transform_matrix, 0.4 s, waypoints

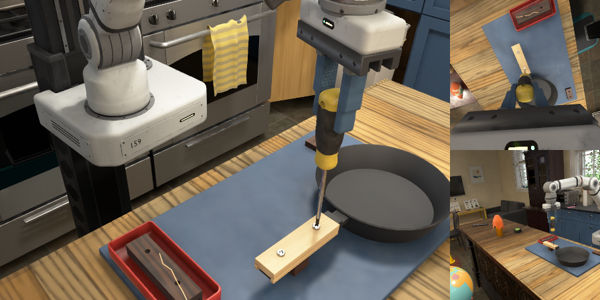R 678 -101 247, 0 -1 -100, -93 37 -1, 31. Camera 896 -503 508, -57 59 -58, 72 70 0
matrix: -0.368 -0.930 0.004 0.678 -0.930 0.368 -0.007 -0.101 0.005 -0.007 -1.000 0.247; gripper: 0.031

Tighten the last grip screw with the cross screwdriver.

matrix: 0.572 -0.821 0.008 0.681 -0.821 -0.572 -0.004 -0.101 0.008 -0.004 -1.000 0.247; gripper: 0.022
